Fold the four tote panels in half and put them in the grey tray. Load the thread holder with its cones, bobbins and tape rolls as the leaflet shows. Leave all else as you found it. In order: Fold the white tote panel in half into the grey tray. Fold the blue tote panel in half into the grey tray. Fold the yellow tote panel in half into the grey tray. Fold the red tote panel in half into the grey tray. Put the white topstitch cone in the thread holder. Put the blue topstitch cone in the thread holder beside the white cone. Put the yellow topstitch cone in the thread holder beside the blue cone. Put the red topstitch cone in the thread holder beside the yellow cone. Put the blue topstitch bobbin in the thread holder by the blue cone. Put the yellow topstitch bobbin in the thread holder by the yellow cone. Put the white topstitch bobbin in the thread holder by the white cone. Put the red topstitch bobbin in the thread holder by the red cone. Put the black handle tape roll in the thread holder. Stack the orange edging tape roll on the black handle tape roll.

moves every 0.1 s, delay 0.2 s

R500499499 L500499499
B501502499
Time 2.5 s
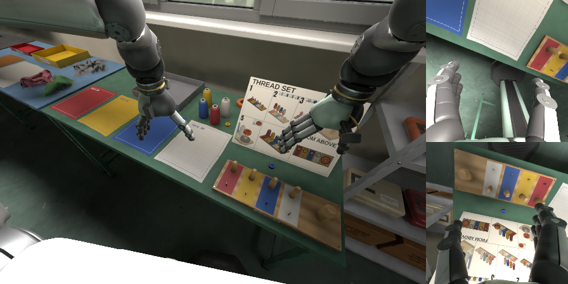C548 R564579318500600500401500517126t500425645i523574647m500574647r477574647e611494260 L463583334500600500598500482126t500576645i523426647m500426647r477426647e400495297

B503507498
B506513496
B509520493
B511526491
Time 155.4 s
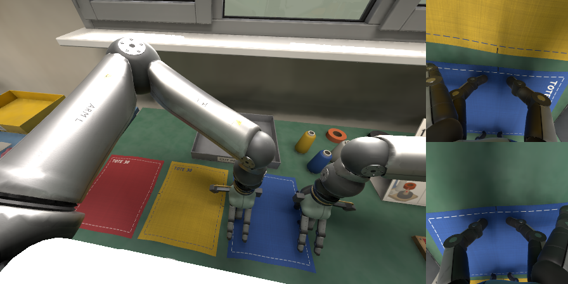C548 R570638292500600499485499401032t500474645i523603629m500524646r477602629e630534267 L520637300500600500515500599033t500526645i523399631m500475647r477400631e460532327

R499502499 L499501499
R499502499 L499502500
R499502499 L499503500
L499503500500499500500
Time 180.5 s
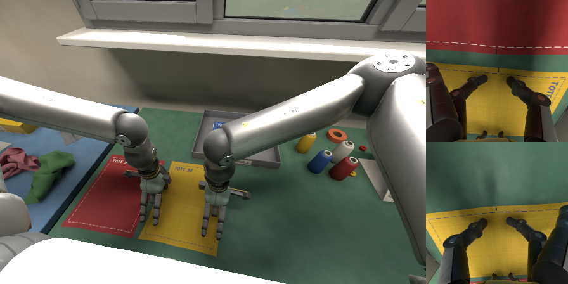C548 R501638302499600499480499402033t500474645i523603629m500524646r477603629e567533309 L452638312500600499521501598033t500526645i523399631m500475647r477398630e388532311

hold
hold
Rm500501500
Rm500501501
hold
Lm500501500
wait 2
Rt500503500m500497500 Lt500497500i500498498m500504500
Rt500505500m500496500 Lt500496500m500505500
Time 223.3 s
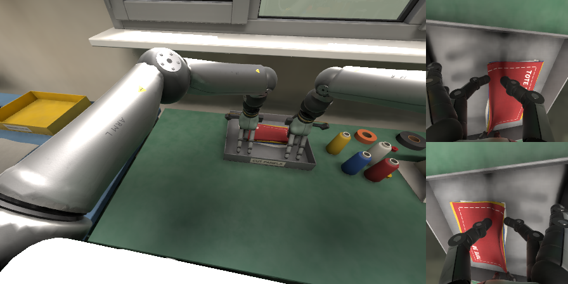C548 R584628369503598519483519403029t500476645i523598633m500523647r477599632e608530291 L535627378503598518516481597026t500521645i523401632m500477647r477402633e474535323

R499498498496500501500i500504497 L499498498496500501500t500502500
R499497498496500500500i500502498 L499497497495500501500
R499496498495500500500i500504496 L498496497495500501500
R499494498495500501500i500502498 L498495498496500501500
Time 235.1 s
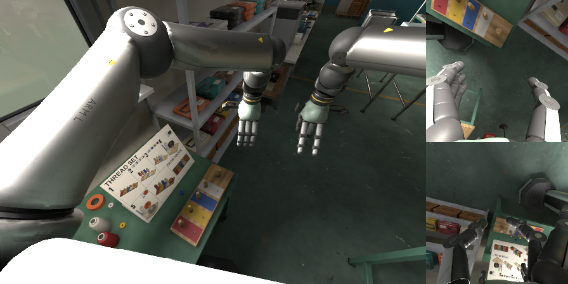C548 R581606356501600503483503401034t500473645i523603629m500525647r477602630e607517286 L529611363500600503505497600109t500565646i523438647m500438647r477438647e464523322

L480522490499486500500t500494500i500505500m500504500r500509500
L480522489500486500500t500493500i500504500m500504500r500504500
L479522489500485500500t500492500i500503500m500503500r500502500
L479522490499485500500t500498500i500504500r500502500
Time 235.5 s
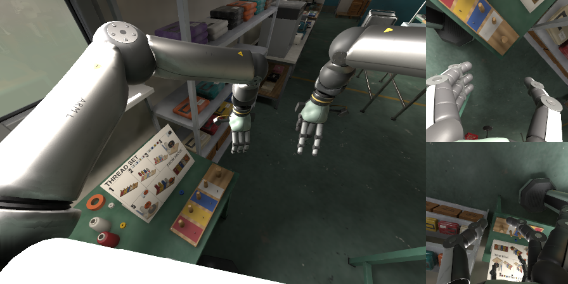C548 R582606356501600503483503401034t500473645i523603629m500525647r477602630e607517285 L520621359500600502483498598092t500558646i523448647m500448647r477449647e455529327

L479522490499486499500t500502500i500501500m500500499r500500499
L480522490500486499500t500500499i500501500m500501500r500501500
L480522490500485500500t500498499m500499500
L480522490499485500500t500489500i500505500m500505500r500505500
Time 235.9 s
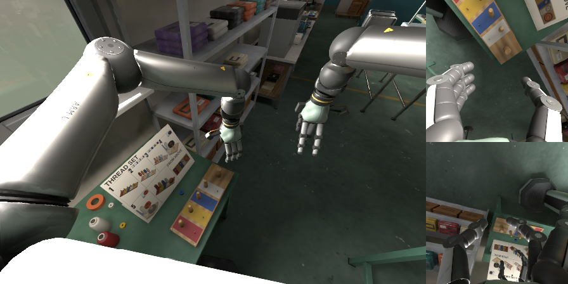C548 R582606356501600503483503401034t500473645i523603629m500525647r477602630e607517285 L512631355500600502461499592087t500555646i523451647m500450647r477451647e445535329

L480522490499486500500t500498500i500501500m500501500r500501500
L480521490500486500500t500497500i500501500m500501500r500501500e485512501
L479522490500486500500t500501500i500498500r500498500
L480522490500486500500
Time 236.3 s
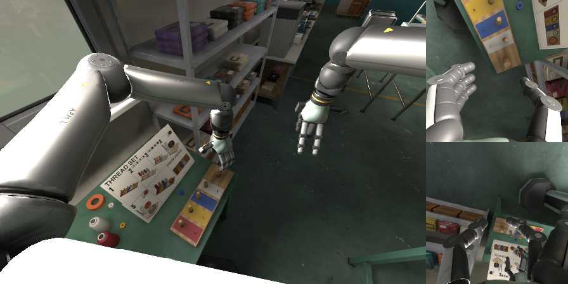C548 R582606356501600503483503401034t500473645i523603629m500525647r477602630e607517285 L504641351500600501442499581080t500549645i523453647m500452647r477453647e438542330

L480521490500486500500
L481521491499486500500
L482520492499487500500
L485516493500489500500
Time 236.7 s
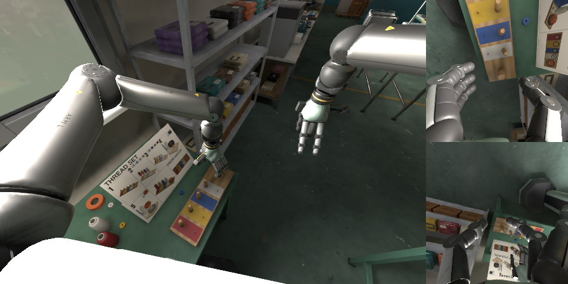C548 R582605356501600503483503401034t500473645i523603629m500525647r477602630e607517285 L495650348500600501425499566081t500550645i523452647m500452647r477452647e430548331

L489511494500492499500
L493506495500496499500
L497502497500498500500
hold
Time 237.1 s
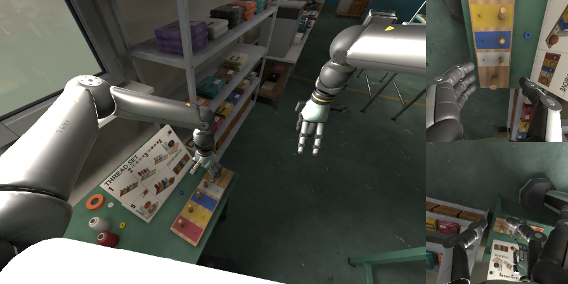C548 R582605356501600503483503401034t500473645i523603629m500525647r477602630e607517285 L489657345500600500416500555081t500550645i523452647m500452647r477452647e425552330

hold
hold
hold
hold
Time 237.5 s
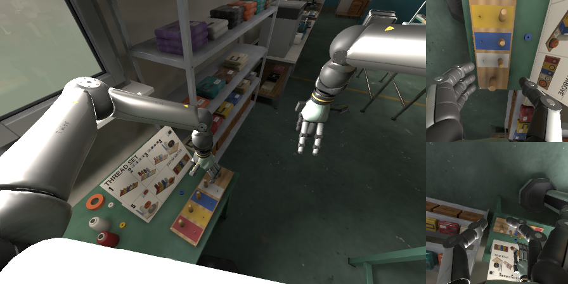C548 R582605356501600503483503401034t500473645i523603629m500525647r477602630e607517285 L489657345500600500416500554081t500550645i523452647m500452647r477452647e425552330

L501499500
hold
hold
hold
L494500493500499500500t500499500
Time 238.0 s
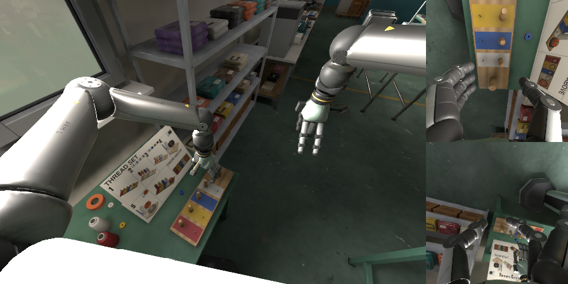C548 R582605356501600503483503401034t500473645i523603629m500525647r477602630e607517285 L490657345500600500416500554081t500550645i523452647m500452647r477452647e426552330

L487499486500497500500t500495500i500502500m500502500r500502500
L479499479501495500500t500498500i500501500m500501500r500501500
L474499475501494500500t500498500
L469500471500493500500t500494500i500503500m500503500r500503500e472500492
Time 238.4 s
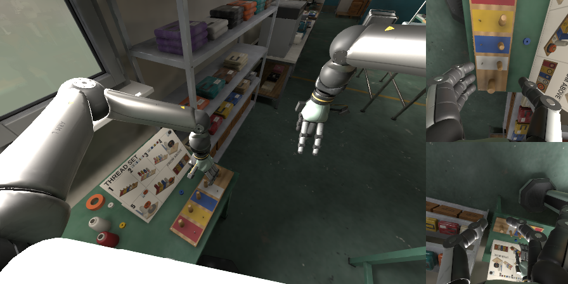C548 R582605356501600503483503401034t500473645i523603629m500525647r477602630e607517285 L485657340500600500414500550078t500548645i523452647m500452647r477452647e420552329

L466500469499493500500t500490499i500505500m500505500r500505500e467499489
L464500469500492500500i500505500m500505500r500505500e466499487
L464500470500492500500t500504500i500499500m500499500r500499500
L464499471500492500500t500507500
